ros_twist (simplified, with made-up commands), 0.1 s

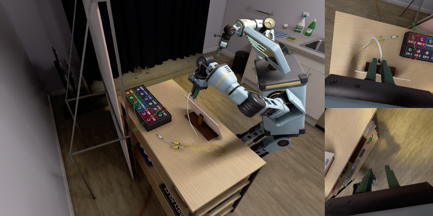R 443 -371 359, 25 0 -97, 1 -100 1, 33. L 550 355 419, 16 15 -98, 70 -71 0, 13. Base. Camera 492 1233 1086, 20 -72 -66, -96 -27 0

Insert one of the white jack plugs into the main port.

right_twist: {linear: {x: 0.000, y: 0.000, z: 0.000}, angular: {x: 0.00, y: 0.00, z: 0.00}}
right_gripper: {position: 0.033}
left_twist: {linear: {x: 0.010, y: 0.027, z: 0.163}, angular: {x: 0.36, y: -0.50, z: -0.84}}
left_gripper: {position: 0.000}
cmd_vel: {linear: {x: 0.000, y: 0.000}, angular: {z: 0.00}}
